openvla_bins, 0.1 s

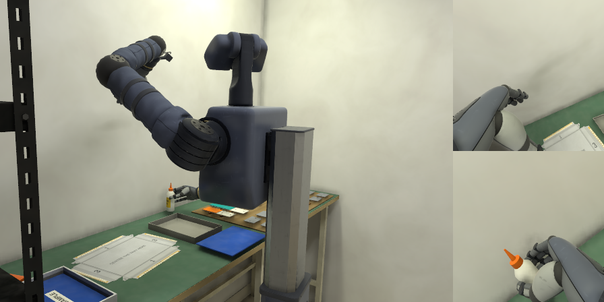R -274 220 1771, -92 31 -25, -32 -17 93, 32, tips 15 21 124, 20 68 125, 4 69 125, -13 68 122, -27 66 109. L -340 -185 1349, -3 99 15, 89 9 -45, 96, tips 15 12 123, 21 -106 124, 4 -106 125, -13 -107 122, -28 -104 102. Base. Camera 583, 3 -99 -15

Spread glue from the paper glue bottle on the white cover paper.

128 131 128 128 128 127 47 128 128 128 128 128 128 128 128 128 128 128 128 128 128 128 128 128 128 128 128 128 255 128 128 128 128 128 128 128 128 128 128 128 128 128 128 128 128 128 128
